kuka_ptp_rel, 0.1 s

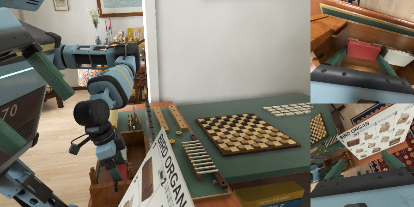R joints 131 73 -65 134 -83 95 -118, 402 -294 365, 49 11 -87, 3 -99 -11, 110. L joints 115 5 -109 109 -111 79 -59, 400 -24 48, 25 5 -97, -21 98 0, 93. Torso joints 413. Base. Camera 561 -511 453, -8 93 -36, 100 7 -5

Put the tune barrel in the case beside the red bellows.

R: PTP_REL {A1 0.02, A2 -0.09, A3 -0.01, A4 0.00, A5 -0.01, A6 0.03, A7 0.07}
L: PTP_REL {A1 0.89, A2 1.30, A3 0.96, A4 1.63, A5 1.84, A6 1.56, A7 1.95}
L: GRIP(69.8)
